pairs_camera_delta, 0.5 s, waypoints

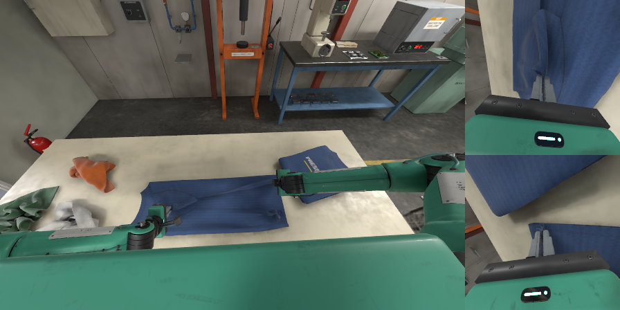R 221 132 772, -2 13 99, 4 99 -13, 5. L -281 240 676, -3 -5 100, 4 100 6, 4. Base. Head -3 52. Camera 1525, 0 -62 -79

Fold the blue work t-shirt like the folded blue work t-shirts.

R: position x=+1 y=+8 z=+1 rotation rx=-1.7 ry=-0.1 rz=+0.0 | L: position x=+0 y=+14 z=+4 rotation rx=+1.4 ry=+0.0 rz=+0.0 grip=+1 | base forward=+0 left=+0 turn_left=+0.0 | head pan=-0.1 tilt=+0.0
